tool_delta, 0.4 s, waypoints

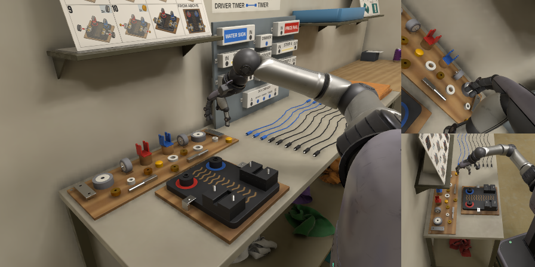R 38 292 760, 0 100 0, -66 0 75, 64, tips 13 0 105, 20 77 105, 5 76 105, -8 34 55. Base. Camera 426, -2 40 92, 100 5 0

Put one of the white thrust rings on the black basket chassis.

R502559543500500531487t500507500i500493500m500493500r500501499 B500500500
